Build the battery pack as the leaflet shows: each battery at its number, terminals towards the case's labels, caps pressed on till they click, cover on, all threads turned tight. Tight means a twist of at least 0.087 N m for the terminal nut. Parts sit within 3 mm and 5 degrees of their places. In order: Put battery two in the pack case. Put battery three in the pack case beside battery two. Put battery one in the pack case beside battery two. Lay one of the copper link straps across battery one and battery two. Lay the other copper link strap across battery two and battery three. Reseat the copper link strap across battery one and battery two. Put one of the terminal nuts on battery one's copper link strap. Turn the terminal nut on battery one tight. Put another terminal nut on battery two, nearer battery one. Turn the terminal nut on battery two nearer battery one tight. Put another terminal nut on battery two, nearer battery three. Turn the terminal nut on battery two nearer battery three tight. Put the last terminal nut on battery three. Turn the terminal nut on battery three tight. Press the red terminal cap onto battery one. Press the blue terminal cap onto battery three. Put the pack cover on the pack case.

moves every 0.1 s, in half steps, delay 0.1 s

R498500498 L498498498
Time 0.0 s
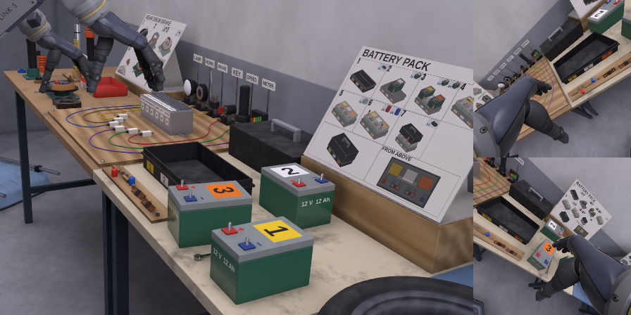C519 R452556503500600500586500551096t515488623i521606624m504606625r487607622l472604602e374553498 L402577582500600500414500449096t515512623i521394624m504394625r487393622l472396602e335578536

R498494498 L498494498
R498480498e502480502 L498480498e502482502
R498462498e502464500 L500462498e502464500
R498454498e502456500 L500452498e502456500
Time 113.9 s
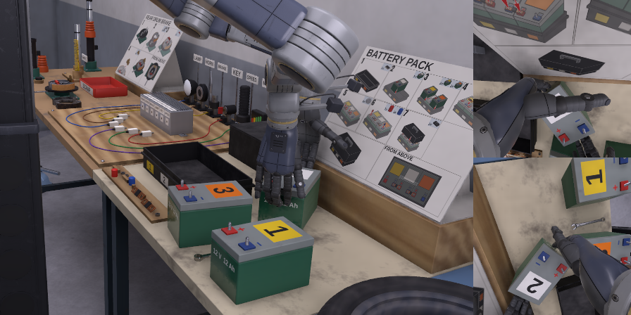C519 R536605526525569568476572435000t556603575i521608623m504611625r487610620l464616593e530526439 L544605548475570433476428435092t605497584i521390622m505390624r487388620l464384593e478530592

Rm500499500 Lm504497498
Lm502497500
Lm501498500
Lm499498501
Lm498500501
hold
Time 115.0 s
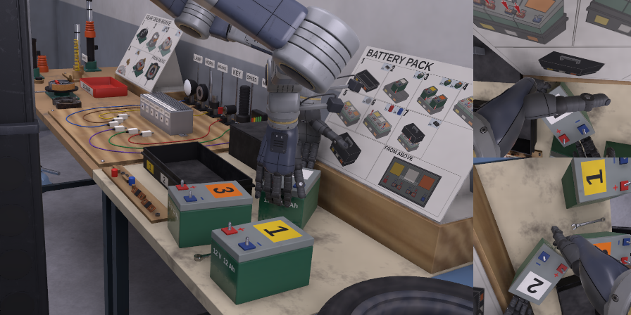C519 R536605526525569568476572435000t556603575i522610622m504610625r487610621l464616593e530526439 L544605548475570433476428435091t605497584i521390622m503392625r487388620l464384593e478530592

R502502511500502500500 L499500496m506495497
R507504519 L498502489496502499500m506493498
R509502522504500499500 L497500483494502501500m504494500
R507500519507500497500 L493500479494502501500i501501501m500500502
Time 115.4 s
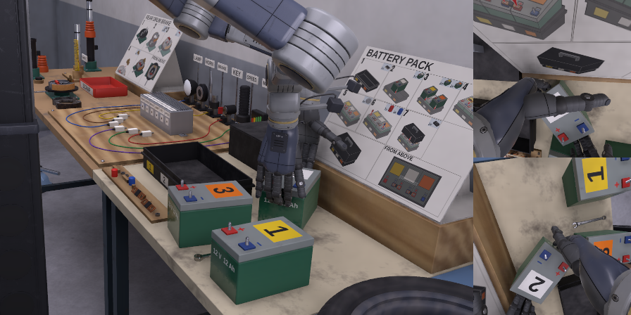C519 R537605528526569567475572435000t556603575i522610622m504611625r487610621l464616593e530527441 L544605547475569432476428435094t605497584i521389622m507388623r487388620l464384593e478531591

R507500521507500497500i500498501m500494502 L490500474494504501500i501505502m495505504
R508500526507500497500i500494502m500489503r500496502 L489500470i502508504m492509505e505500495
R509502530511500496500i499491504m500485504r501493503 L487502466491502503500i503511505m491510505r501505501
R511502532515500494500i499486505m500484504r501490504 L486502461487502504500i503511505r501507502
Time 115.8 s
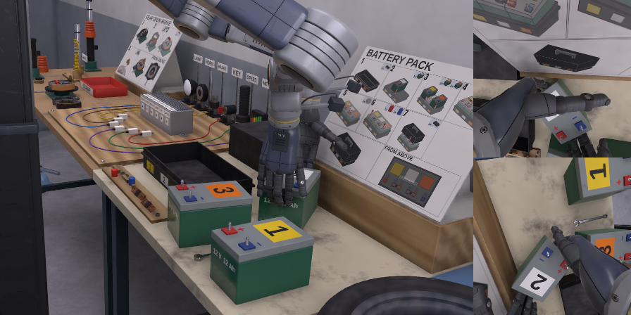C519 R538605529525570567475572435000t556603575i522615620m504616623r487613619l464616593e531527443 L544605545475569432475428435096t605497584i521385620m506381623r486385619l464384593e478531591

Ri500488505m500483504r501485505 Lr502511503
Rr501483505 L486504463r503514505
R511500532i500489504m500483503r501483505 Lm496514504r503515505
Ri500488505r500483505 Lr504514505
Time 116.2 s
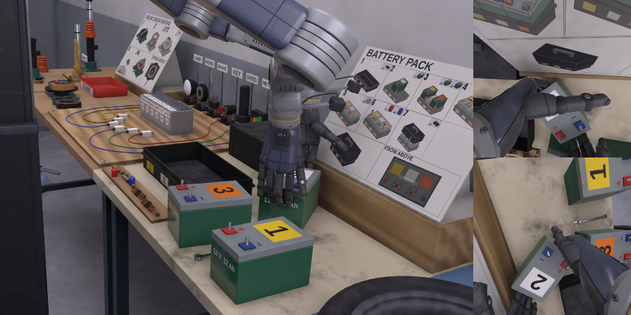C519 R538606530524571567475571434000t556603575i522614621m504616622r487613620l464616593e531527443 L544605545475570433475428435096t605497584i520383619m502379623r486384618l464384593e479531591

L486502463483502505500r504514505
R514498537520502491500i500491504m500485504 L483500457r504514505
R516496541522502491500i500488505m500486504 L481500452481502505500
R515492543524502492500i500486506m501487504 L482498450481504507500r504516505
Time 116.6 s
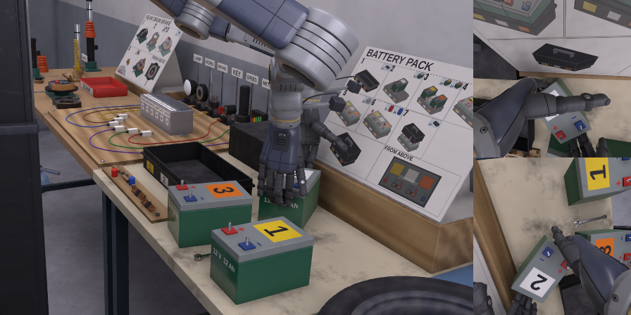C519 R538606530524571566476571434000t556603575i521615620m504616622r487613620l464616593e531527444 L544605545475570433475428435096t605497584i520383619m502379623r487384618l464384593e479531591

R516490541i501484506m501487505r501483505 L482498450
R516488541524502490500m501487505r501483505 L482496450481502507500
R514484539r500483505 L481492452r503517506
R514482537i500481508 L481490452r503517506
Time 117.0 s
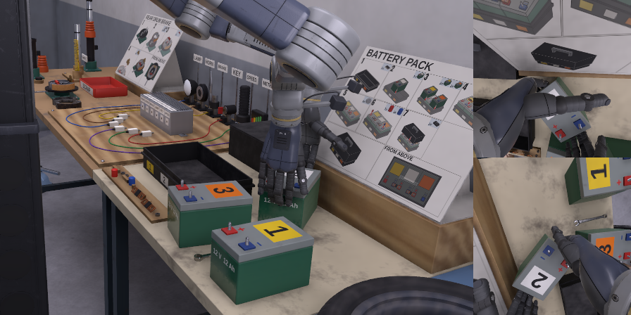C519 R538605531524570567476571434001t556603575i522618619m504621621r487617618l464616593e531527444 L543605544474569432476428436096t605497584i521381618m502377622r487382617l464384593e479531591

R512480536 L483488453
R512476536 L483488453
R513476534r501481507 L483486455
L481486454
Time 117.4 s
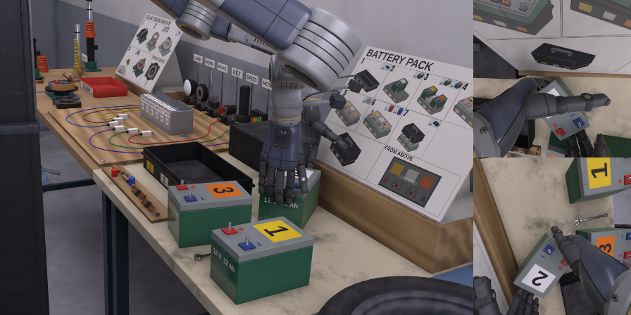C519 R538604531525569568476573436004t556603575i522620617m504624621r487619617l464616593e531527442 L544604544473568432476427437096t605497584i521379617m502374621r487380617l464384593e478531592

R511478534r500482506
hold
hold
R508478536r500482507 L481486452
R508476536 L481484452r503520507
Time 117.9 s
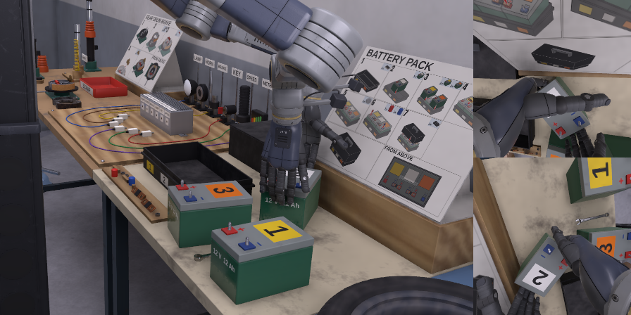C519 R539603531526568569476573436004t556603575i522620617m504624620r487620617l464616593e531527442 L544604544473567431476426437096t605497584i521378616m502373620r487379616l464384593e478531592

R508474536r500483506 L481482452
R508472536 L481480452
hold
hold
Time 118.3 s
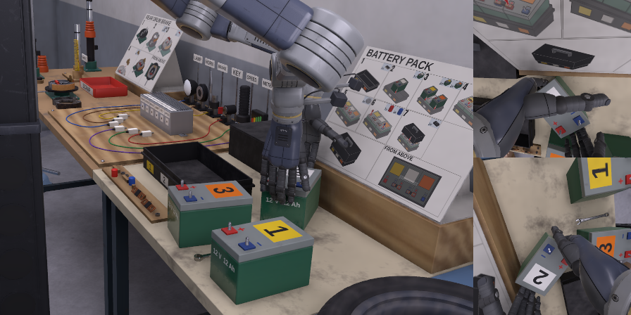C519 R539603531526568569477573436005t556603575i522621617m505625620r487621616l464616593e531526442 L544603544473567431476426437096t605497584i521377616m501372620r488378616l464384593e478531592

R494498499500500500500m500481506r500483507 L494498499500500500500
Rm500482506 L494498499
Rm500489504
Rm500493503r500491503 Li500509504m497509503r502511503
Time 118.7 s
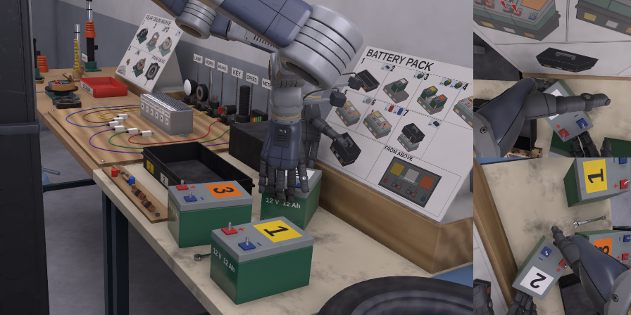C519 R538603529525570566476571434000t556603575i523611622m505615624r487611621l464616593e531526442 L544603546474570433475428435096t605497584i524386621m500383624r489388620l464384593e478530592

Ri500487505m500492503r500489503
Ri500486505m500490503r500488503 Lm497508503
Ri500486505r500487503
Ri500485505m501489503r500486503 Lr503510503
Rm501489503r500486504 Lm497509502
Ri500485505m500488503r500486503 Li499509504
R502492514r500486503 L490496484
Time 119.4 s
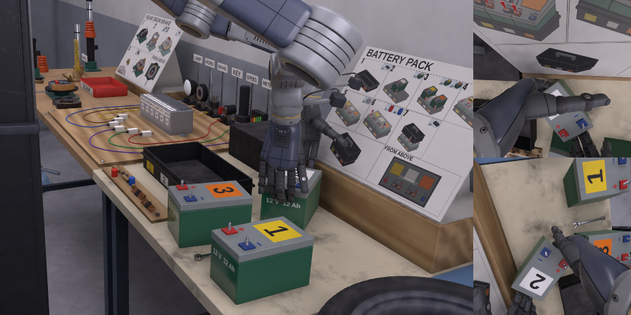C519 R538604529525571566476571433000t556603575i523609623m506613626r487608621l464616593e531526442 L544603546474569433475428435096t605497584i524386621m500383625r489389620l464384593e478530592

R499494508m500488503 L493498491
R495494503511500498500 L498498498493498503500i500509504m496508502r503509502
R494496499511500498500m501490503 L499500504
R496500497m500491502r500492502 L499502504496498501500i501507503m495505502r503505501
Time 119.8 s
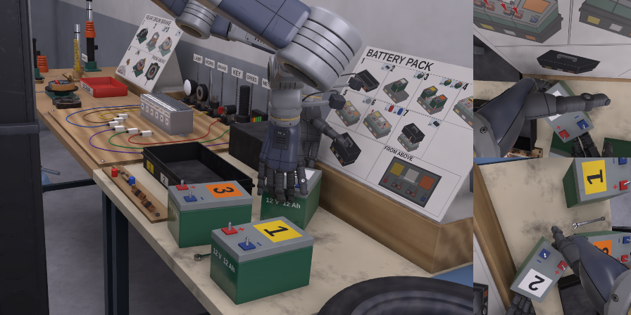C519 R538604527525570567476572435000t556603575i524605625m506608627r487603623l464616593e531526440 L545604547474569432476427436094t605497584i523389622m500386626r489392621l464384593e478530592

R498504502 L498506502m496506502r503501500
R499504506m500495501r500497501 L498508498r503499500
R499502508i500496501m500497501 Li500502501m497504501r504498499
Rr500499500 Li501504501r502504501
